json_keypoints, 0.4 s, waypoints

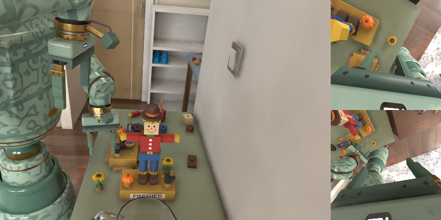R 361 -244 394, -9 0 -100, 0 -100 0, 110. L 366 -104 122, 9 -22 -97, -93 -37 0, 57. Base. Camera 604 -717 635, -7 88 -48, 99 12 8
{"right": {"points": [371.6, -243.9, 513.9, 361.0, -178.7, 394.5, 361.2, -308.7, 394.2]}, "left": {"points": [354.9, -76.8, 238.2, 329.7, -118.0, 121.8, 401.5, -89.4, 121.8]}, "base": [0.0, 0.0, 0.000]}

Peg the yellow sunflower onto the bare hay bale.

{"right": {"points": [371.7, -243.3, 513.9, 361.1, -178.1, 394.5, 361.2, -308.1, 394.2]}, "left": {"points": [346.2, -113.7, 204.7, 326.9, -161.7, 89.8, 396.2, -127.6, 89.8]}}
